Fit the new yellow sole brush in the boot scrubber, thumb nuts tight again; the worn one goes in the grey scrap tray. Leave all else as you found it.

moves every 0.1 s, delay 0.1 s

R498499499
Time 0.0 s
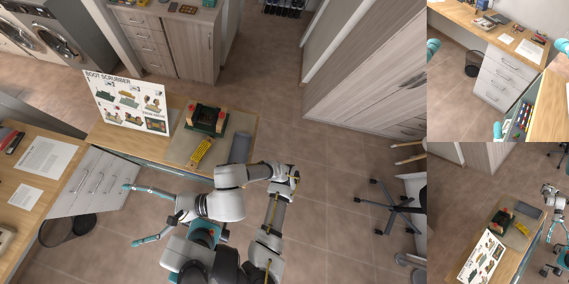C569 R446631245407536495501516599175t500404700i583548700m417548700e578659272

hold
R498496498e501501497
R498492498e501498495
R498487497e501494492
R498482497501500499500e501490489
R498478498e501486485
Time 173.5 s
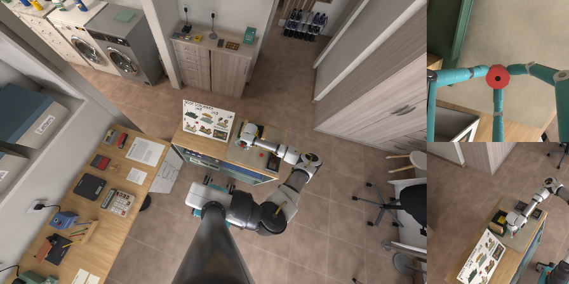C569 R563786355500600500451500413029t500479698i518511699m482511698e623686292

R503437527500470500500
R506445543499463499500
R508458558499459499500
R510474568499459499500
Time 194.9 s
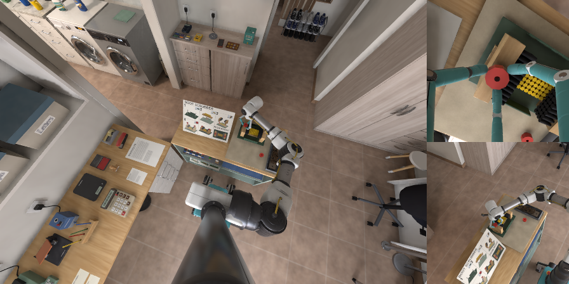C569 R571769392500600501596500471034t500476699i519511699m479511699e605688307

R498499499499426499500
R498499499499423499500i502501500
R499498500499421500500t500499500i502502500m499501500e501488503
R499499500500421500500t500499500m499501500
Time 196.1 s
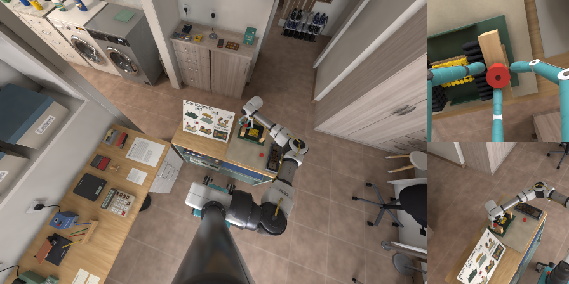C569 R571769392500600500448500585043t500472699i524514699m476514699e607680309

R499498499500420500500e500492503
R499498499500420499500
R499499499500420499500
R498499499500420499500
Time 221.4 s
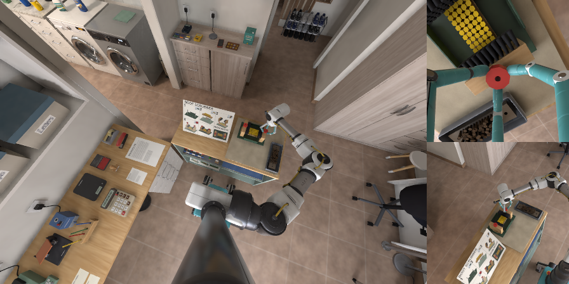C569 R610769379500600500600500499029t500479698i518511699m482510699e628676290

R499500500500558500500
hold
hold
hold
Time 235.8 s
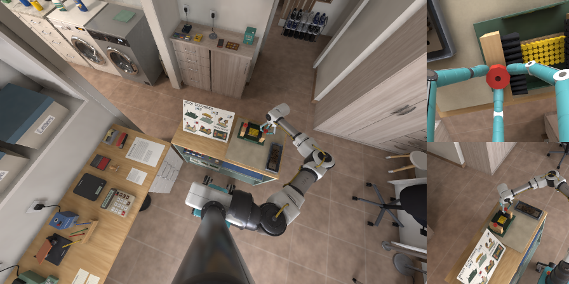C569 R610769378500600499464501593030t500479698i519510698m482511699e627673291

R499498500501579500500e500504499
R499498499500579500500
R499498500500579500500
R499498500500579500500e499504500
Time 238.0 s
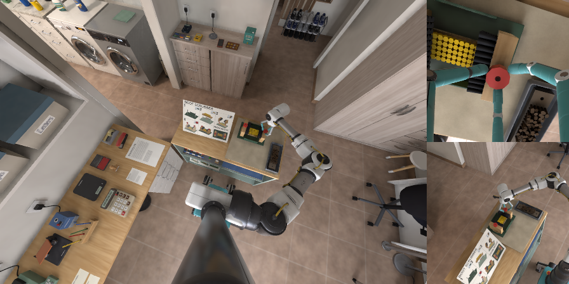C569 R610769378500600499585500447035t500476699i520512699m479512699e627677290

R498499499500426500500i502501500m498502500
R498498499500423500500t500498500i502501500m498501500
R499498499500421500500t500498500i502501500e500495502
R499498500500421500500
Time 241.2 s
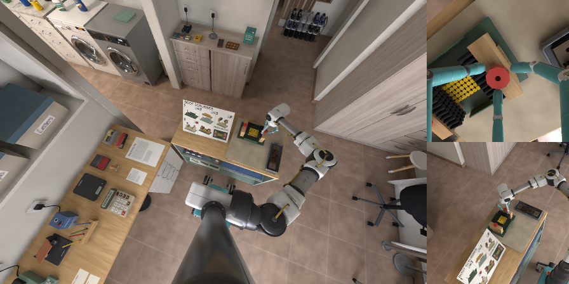C569 R610768378500600500509500400043t500472699i524514699m476514699e628670291

R498499500500502500500m504498500
R498499499500502500500t500503500i497498500m504498500
R498498499500503500500t500503500i497498500m503498500
R499498499500508500500t500499501i500500501m501499500
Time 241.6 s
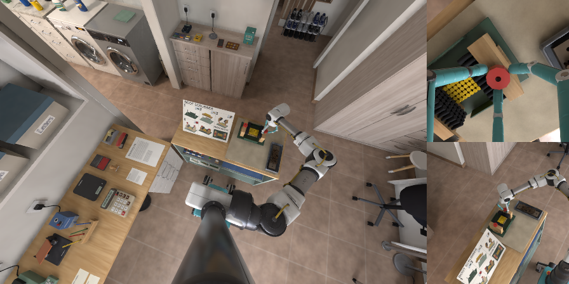C569 R610769378500600500508500400035t500476699i521512699m480512699e627670291

R499498499500526500500t500505499i493496498m507495498e499500502
R499499499500548500500t500512496i484491494m516490494
R499499500500565500500t500518494i477488491m524485490e499500501
R498499500500574500500
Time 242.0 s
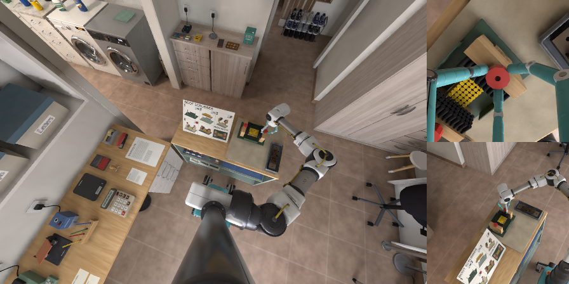C569 R610769378500600500487500401032t500478699i520510699m481512699e627670291

R498498499500577500500t500512496i482492494m518488493
R498498499500578499500i482491494
R499498499500579499500e499503501
R499498499500579500500
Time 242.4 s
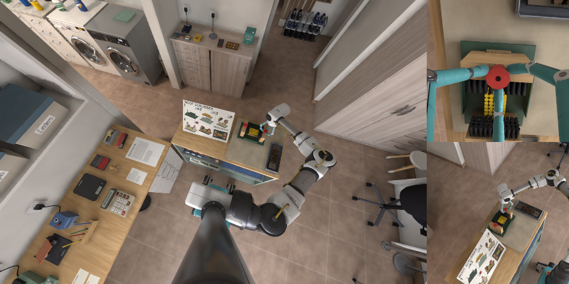C569 R610769378500600500421500438031t500479698i519510699m482512699e627671291

R499498499500579500500
R499498499500579500500e500502499
R499498499500579500500
R498498500500580499500
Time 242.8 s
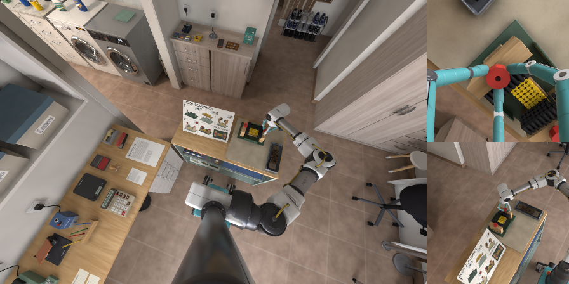C569 R610769378500600500401500516031t500478698i519510699m482512699e627671291

R498498500500580499500
R498498500500579500500e499504500
R499498500500579500500i482493494m517488494
R499498499500579500500
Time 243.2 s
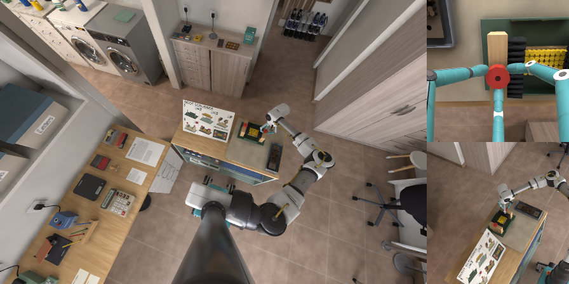C569 R610769378500600500445500584031t500478698i519510699m482511699e627673291

R499498499500579500500e500504498
R498498499500579500500
R499498499500579500500
R499498500500580499500t500514497i481492494m519488493e499504499
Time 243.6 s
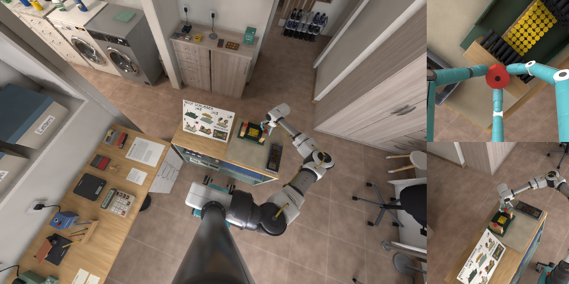C569 R610769378500600500524501597031t500478698i519510698m482511699e627674290

R499498500500580499500
R499498500500580499500t500514496i480491493m520487492
R499499499501579500500t500515495m521487492e500505499
R499499499501579500500t500516495i480490493
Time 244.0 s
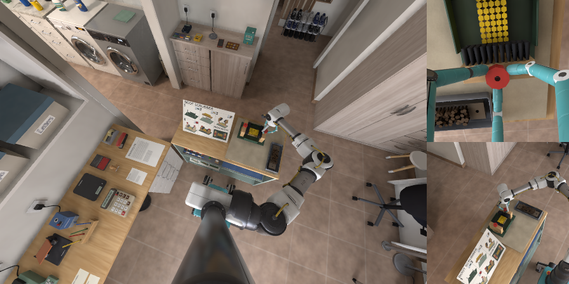C569 R610769378500600499588500548030t500478699i518510698m481510699e627675290

R499498499501579500500m523487491
R499498499500575500500t500516495i479489492e499505500
R499498500500556500500m524486491
R498498500500534500500t500517495i478488492
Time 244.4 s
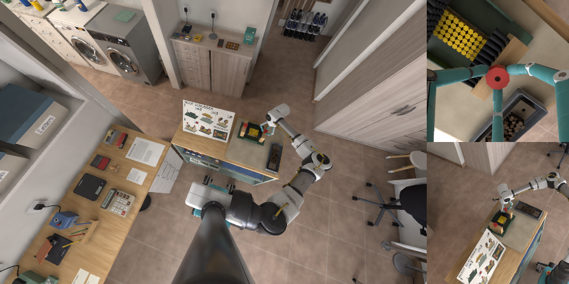C569 R610769378500600500595500468030t500478698i518510698m481511699e627677290

Rm525486490
Rt500519494i476487491m527485489
Ri475487490
hold
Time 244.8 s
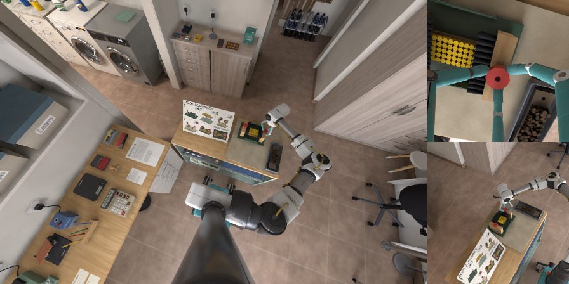C569 R610769378500600500582500442030t500479698i518510698m482511699e627677290

Rm527484488
Rt500514496i481490493m520488492
Rt500505499i494496498m507496498
R499498499500499500500t500499500i501500500m499500500
Rt500499500i501500500m499501500
R499499499500494500500t500498500i501501500m499501500
R499499499500476500500t500498500i502501500m499501500
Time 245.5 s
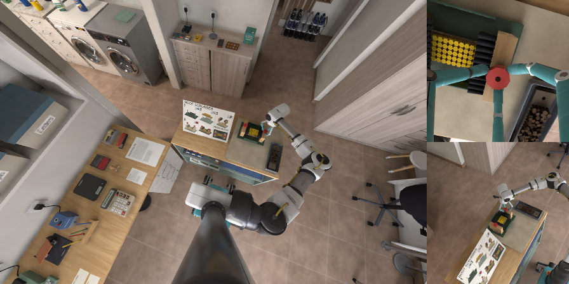C569 R610769378500600500582500442034t500477699i520512699m479512699e627677290

R499499499500454499500t500497500i502501500m498501500
R499499499500435499500t500499500i502501500e500495502
R498499499500426500500t500498500i502501500m498501500
R498498499500422500500m498501500
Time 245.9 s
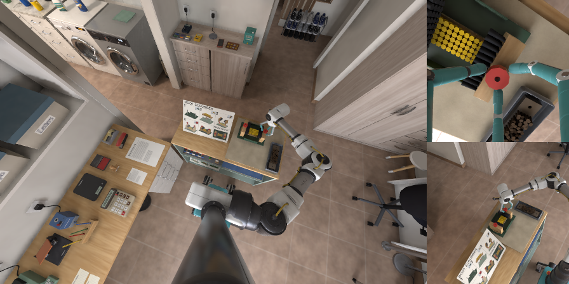C569 R610769378500600500597500475039t500474699i522513699m478514699e627677290

R499498499500421500500t500498501i502501501e500495502
R499498499500421500500m499500500
R499499499500421500500
R498499499500421500500e500495501
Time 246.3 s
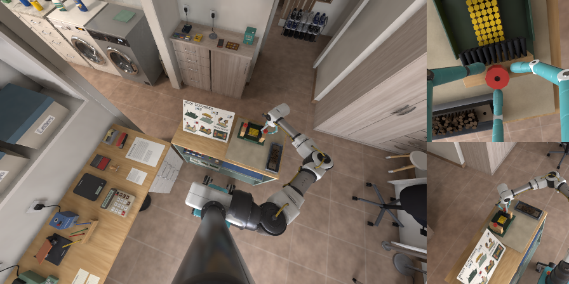C569 R610769378500600500585500553044t500472699i524514700m476514699e627675290

R499499499500420500500
R499498499500420500500
R499498499500420500500e499496503
R499498500500421500500
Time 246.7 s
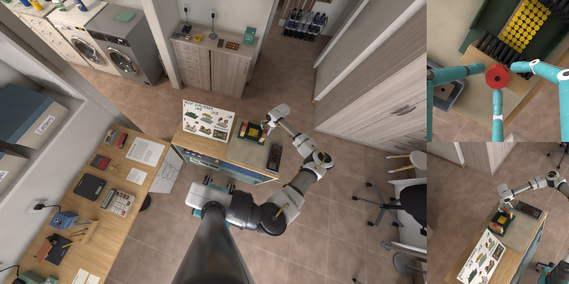C569 R610769378500600500517500598044t500472700i525514700m476514699e628674290

R498498500500421499500
R498499499500421499500e499496503
R498499499500420499500
R499499499500420500500
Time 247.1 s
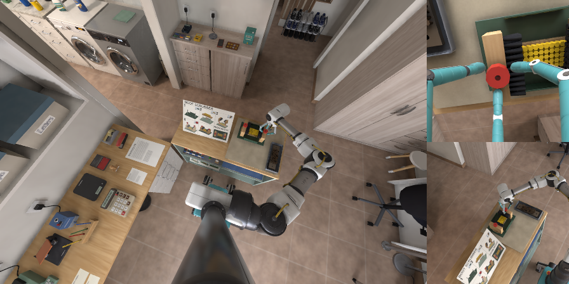C569 R610769378500600500439500579044t500472700i525514700m476514699e628673291

R499498500500420500500
R499498499500421500500e499498503
R499498499500421500500
R498498499500420500500e499495502
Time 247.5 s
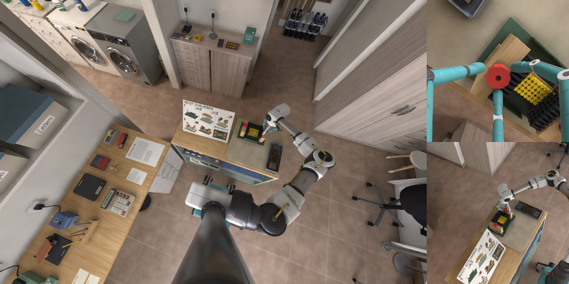C569 R610769378500600500400500508044t500472700i525514700m476514699e628672291

R498499499500420500500
R498499499500420499500
R498499500500421500500e499496501
R498498499500421500500
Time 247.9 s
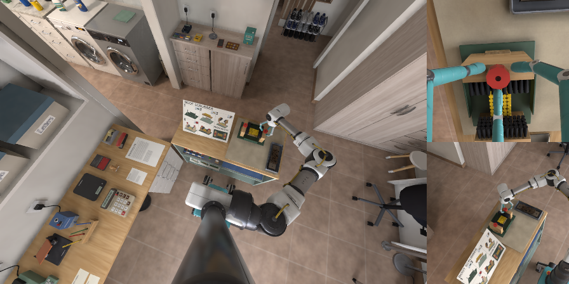C569 R610769378500600500427499432044t500472700i525514700m476514699e627670291

R499498499500424500500
R499498499500443500500
hold
hold
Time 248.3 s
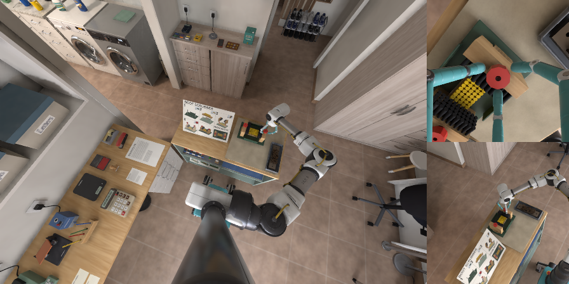C569 R610769378500600499496499400044t500472700i525514700m476514699e627669292

hold
hold
hold
Rt500503500i497498500m502499500
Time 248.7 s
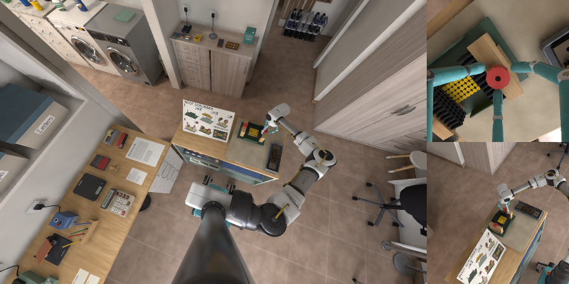C569 R610769378500600499509499400044t500472700i525514700m476514699e627669292

Rt500505500i495497500m504498500
R499499499500501500500t500505500i495497500m504498500
R499499499500502500500t500504500i496498500m504498500
R499499499500503500500t500503499i496498499m503498499
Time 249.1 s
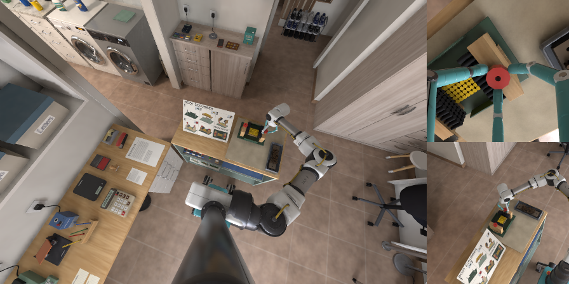C569 R610769378500600499508499400034t500477700i520512700m479512699e627669292

R498499499500508499500t500509497i489493496m510494497
R498499499500526499500t500514495i482489493m517490494e499500501
R498498500501548499500t500515495i480489492m519489493
R499498499501565500500
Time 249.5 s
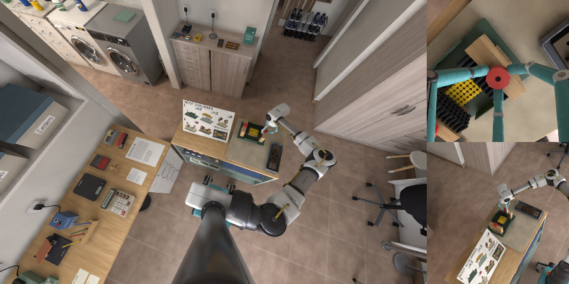C569 R610769378500600499495499400030t500479699i519510699m482511699e627670292

R499498499501574500500i479490493m517488494e500504500
R499498499500577500500
R499498500500579500500e499501500
R498498500500579500500
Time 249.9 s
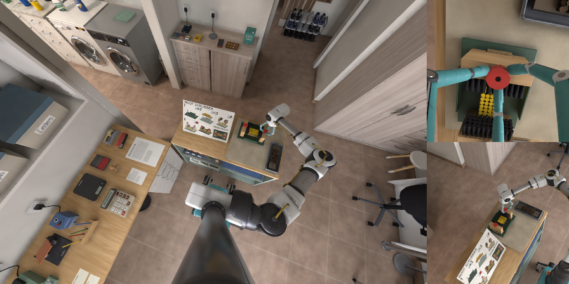C569 R610769378500600500428500431030t500480698i518510699m482511699e627670291

R498498500500579500500
R498498500500579500500e499503500
R498498500500579500500
R498498500500579500500t500516495i477488491m519487492
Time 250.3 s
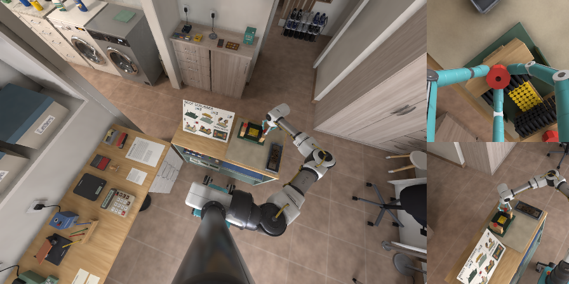C569 R610769378500600500400500506030t500479698i519510699m482511699e627671291

R498498500500579500500t500519494i474487490m522485491e499504501
R499498500500579499500t500521493i472486488m524484489
R499498500500579499500
R499498500500580499500m524484490e499504500
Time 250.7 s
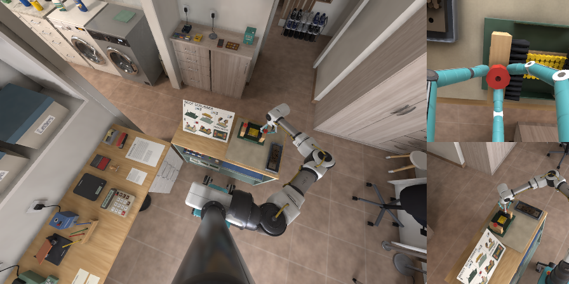C569 R610769378500600499437500577029t500479698i519510699m482511698e627672291

R499498500501580500500
R499498500501580500500
R499498500501579500500e500503500
R499498500500579500500
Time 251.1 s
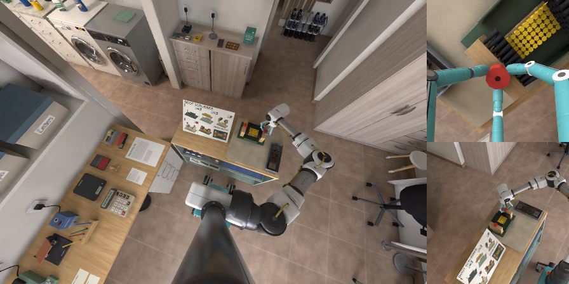C569 R610769378500600500514500599029t500479698i518510699m482511698e627674291

R499498500500579500500
R499498500500579500500
R499498500500579500500e499505500
R499498500500579500500
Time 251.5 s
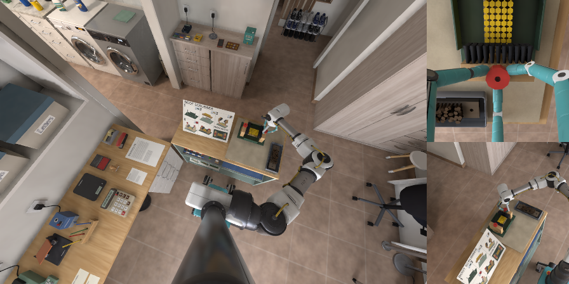C569 R610769378500600500582501557029t500479698i518510699m482510699e627675290

R499498499500580499500
R499498499500580499500e499505500
R499498499500576499500
R499498500501556500500t500520493i471488489m523482489
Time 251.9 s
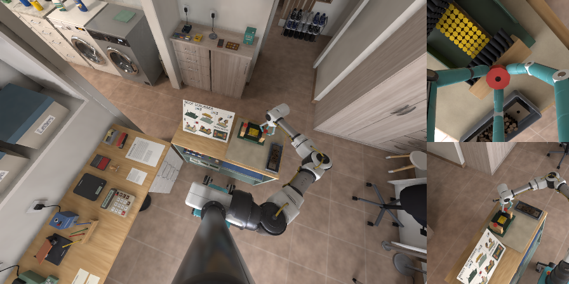C569 R610769378500600499597500478029t500479698i519509699m483512699e627677290

R499498500501534500500
Ri469491489m521479490
hold
Ri468492489m519477490
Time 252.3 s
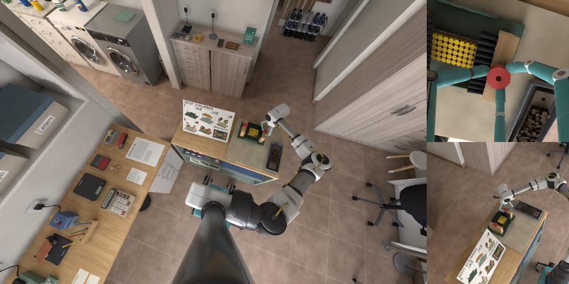C569 R610769378500600500582500443029t500480698i520508699m484514698e627678290

R500498500
Rt500515495i477492492m516485493
Rt500505499i492498498m505494498
Rt500499500i501500500m499500500
Rt500499500i501501500m499500500
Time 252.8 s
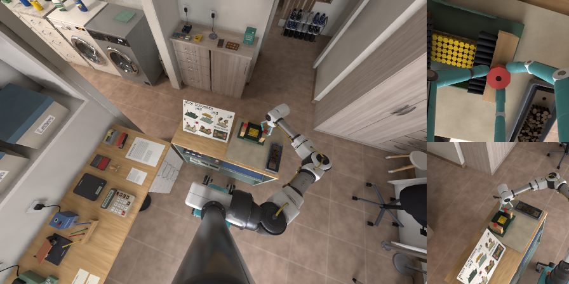C569 R610769378500600500582500442031t500479698i521508699m484514699e627678290

Rt500499500i501501500m499500500
R499498499t500499500i502502500m499500500
Rt500494500i505504500m495502500
Rt500486500i509507500m487504500
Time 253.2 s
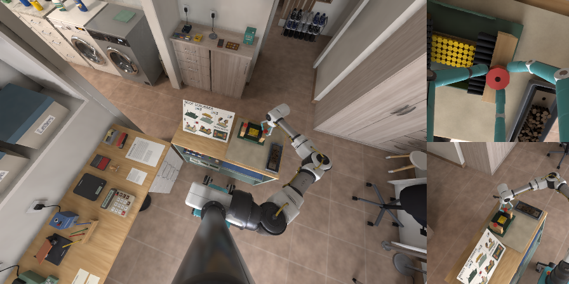C569 R610769378500600500581500442036t500476699i523510699m481516699e627678289

Rt500483500i512510500m484506500
Rt500489500m489504500
hold
Rt500499501m498500501
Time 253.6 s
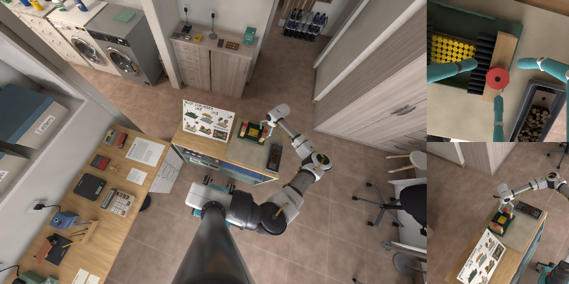C569 R610769378500600500581500442069t500459699i535520699m465521699e627677289

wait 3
R499498499
R498495499
R498485499
R497473498503498501500
R494461494509493504500e521485475
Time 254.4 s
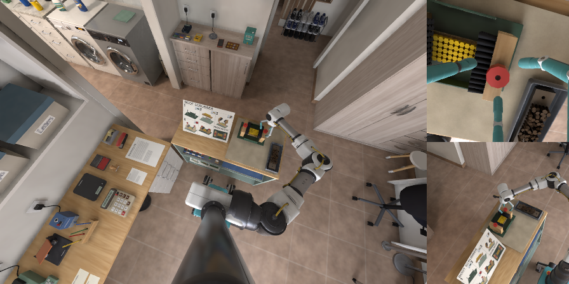C569 R610767378500600500581500442070t500458700i536520699m464521700e628677289

R490454489517487506500e532484456
R485452484524482508500
R482454481528480508500
R479457480530479508500
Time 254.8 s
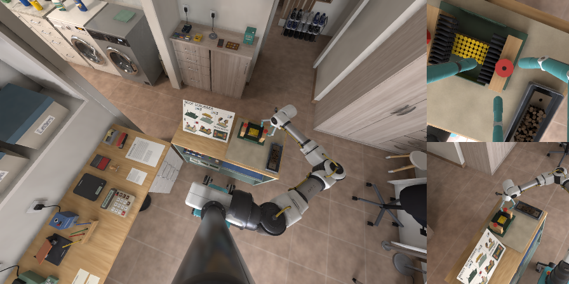C569 R607754377493598517588514454070t500458700i536520699m464521700e636673279

R478460480532478507500
R476461480533479505500
R475461479533480504500
R473459478531482502500
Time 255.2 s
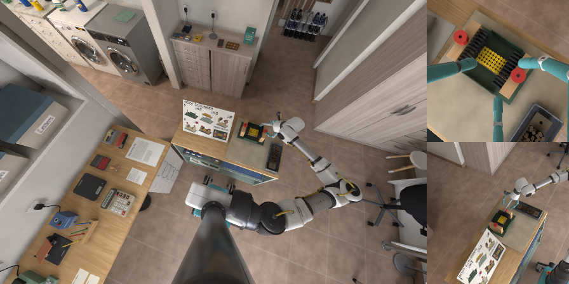C569 R600742373480587545594530482070t500458700i536520699m464521700e644672257

R474460480528485501500
R479470485519490501500
R486482491511494501500
hold
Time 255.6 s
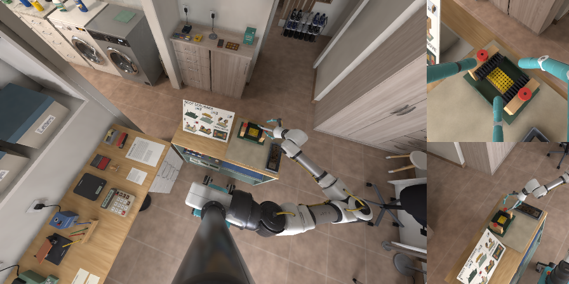C569 R592730370472572563594533505070t500458700i536520699m464521700e647672240

hold
hold
hold
hold
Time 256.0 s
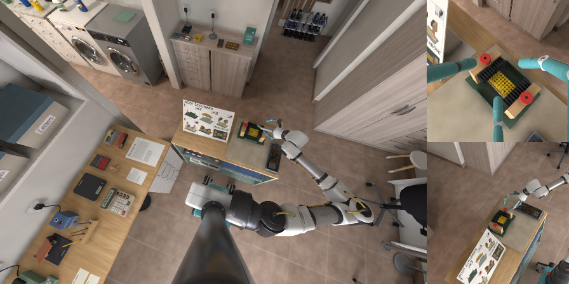C569 R591729369470570565594533507070t500458700i536520699m464521700e647671238

hold
hold
hold
hold
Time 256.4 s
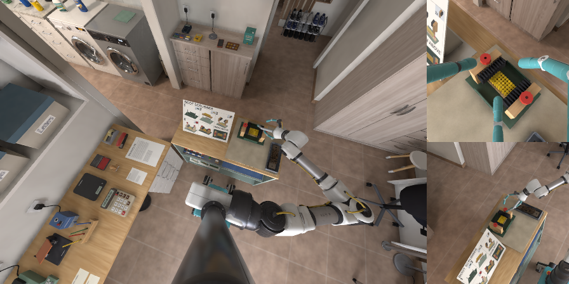C569 R591729369470570565594533507070t500458700i536520699m464521700e647671238

hold
hold
hold
hold
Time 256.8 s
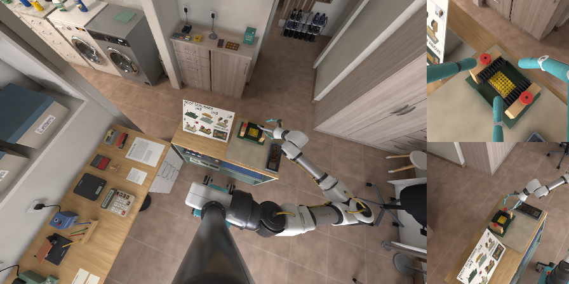C569 R591729369470570565594533507070t500458700i536520699m464521700e647671238

done
